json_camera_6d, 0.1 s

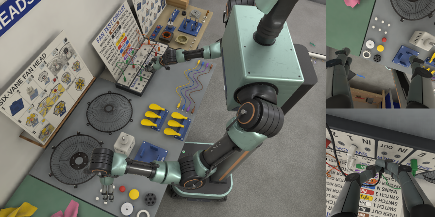R -94 -265 1538, -61 9 79, -25 92 -30, 0, tips 0 -6 143, 12 -3 142, -12 14 147. L -206 288 972, -4 51 86, 5 -86 51, 126, tips 0 75 145, 12 -74 147, -12 -74 147. Base. Camera 2070, 5 -51 -86
{"right": {"position": [-0.094, -0.265, 1.538], "rotation": [0.756, 0.376, 0.537, -0.247, 0.922, -0.298], "gripper": 0.000, "thumb": [0.000, -0.006, 0.143], "index": [0.012, -0.003, 0.142], "middle": [-0.012, 0.014, 0.147]}, "left": {"position": [-0.206, 0.288, 0.972], "rotation": [-0.998, -0.068, -0.011, 0.052, -0.858, 0.512], "gripper": 0.126, "thumb": [0.000, 0.075, 0.145], "index": [0.012, -0.074, 0.147], "middle": [-0.012, -0.074, 0.147]}, "base": [0.000, 0.000, 0.000]}

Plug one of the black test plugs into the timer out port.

{"right": {"position": [-0.094, -0.265, 1.539], "rotation": [0.756, 0.377, 0.535, -0.247, 0.921, -0.299], "gripper": 0.000, "thumb": [0.000, 0.018, 0.128], "index": [0.012, -0.017, 0.133], "middle": [-0.012, -0.019, 0.128]}, "left": {"position": [-0.207, 0.288, 0.972], "rotation": [-0.998, -0.067, -0.010, 0.052, -0.857, 0.512], "gripper": 0.126, "thumb": [0.000, 0.075, 0.145], "index": [0.012, -0.074, 0.147], "middle": [-0.012, -0.074, 0.147]}, "base": [0.000, 0.000, 0.000]}
